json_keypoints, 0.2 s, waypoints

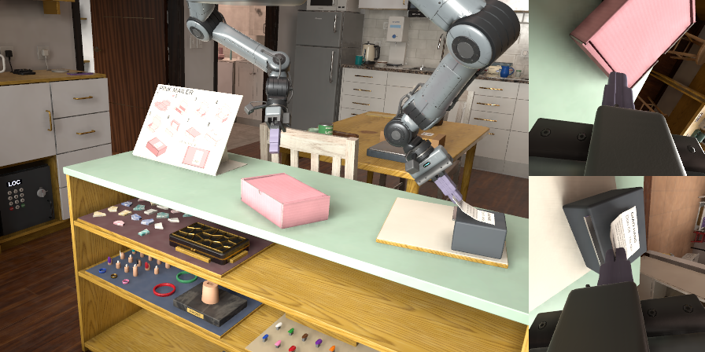R 337 -417 128, 29 -64 -71, 28 -65 70, 0. L 244 121 146, -39 -39 -83, -73 -42 54, 0. Base. Camera -761 -889 509, 66 69 -30, 73 -68 4
{"right": {"points": [302.2, -339.9, 213.5, 334.0, -410.2, 121.0, 339.8, -423.5, 135.3]}, "left": {"points": [291.3, 167.5, 245.8, 236.7, 116.7, 151.3, 251.4, 125.0, 140.5]}, "base": [0.0, 0.0, 0.000]}

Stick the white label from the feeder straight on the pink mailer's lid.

{"right": {"points": [307.6, -351.0, 240.5, 339.7, -420.8, 147.7, 345.4, -434.0, 161.8]}, "left": {"points": [291.3, 166.5, 245.6, 236.4, 116.1, 151.1, 251.0, 124.4, 140.3]}, "base": [-0.2, 0.1, 0.000]}
